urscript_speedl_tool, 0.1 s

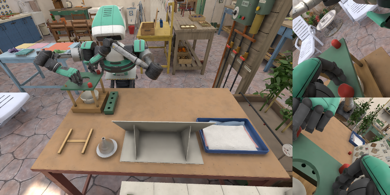R -430 461 716, 20 98 0, 98 -20 -2, 0, tips 15 41 124, 23 50 125, 6 50 125, -10 41 61, -22 40 55. L -353 460 865, -4 100 -6, 100 4 7, 42, tips 15 -18 125, 24 -75 126, 6 -75 125, -10 -41 65, -22 -39 59. Base. Camera 696, -2 63 77, 100 3 0

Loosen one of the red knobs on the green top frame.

speedl(in_tool([0.000, 0.000, 0.000, 0.00, 0.00, 0.00]), a=5) # right
rq_move(255) # right
set_thumb([0.000, 0.000, 0.000]) # right
set_index([0.000, 0.000, 0.000]) # right
set_middle([0.000, 0.000, 0.000]) # right
set_ring([0.000, 0.000, 0.000]) # right
set_little([0.000, 0.000, 0.000]) # right
speedl(in_tool([-0.003, -0.002, -0.038, 0.00, 0.00, 0.00]), a=5) # left
rq_move(142) # left
set_thumb([0.000, 0.000, 0.000]) # left
set_index([0.000, 0.000, 0.000]) # left
set_middle([0.000, 0.000, 0.000]) # left
set_ring([0.000, 0.000, 0.000]) # left
set_little([0.000, 0.000, 0.000]) # left
set_base([0.000, 0.000, 0.00])
